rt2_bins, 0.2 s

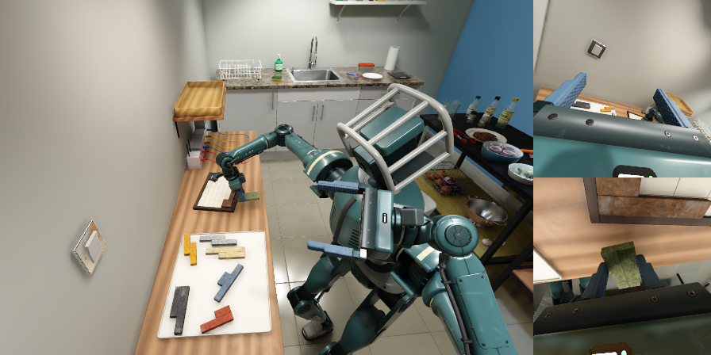R 291 -492 74, -31 8 -95, -26 -97 0, 47. L 353 130 537, 75 -66 -7, -59 -71 39, 110. Base. Camera 589 404 880, -34 -72 -60, -91 42 1

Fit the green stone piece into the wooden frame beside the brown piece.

0 127 114 128 128 128 158 166 128 128 128 128 128 128 0 128 128 128
